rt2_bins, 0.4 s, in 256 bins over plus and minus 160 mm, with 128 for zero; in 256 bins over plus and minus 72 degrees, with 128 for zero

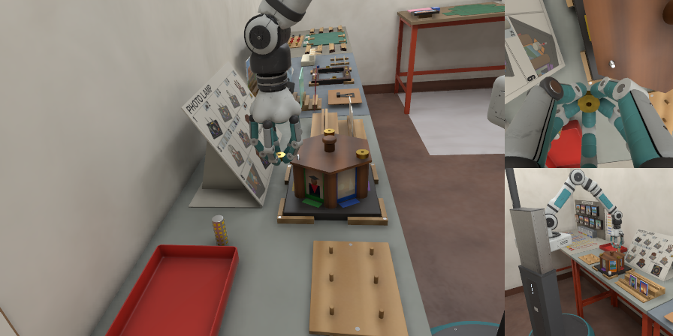R 492 -279 149, 0 0 -100, -6 100 0, 21, tips 0 -19 147, 17 -6 146, 10 15 146, -11 15 146, -17 -5 146. Base. Camera 617 399 502, -8 -87 -48, -98 16 -12

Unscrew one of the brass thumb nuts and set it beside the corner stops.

0 161 141 113 128 128 56 246 128 128 128 128 128 128 128 128 128 128 128 128 128 128 128 128 128 128
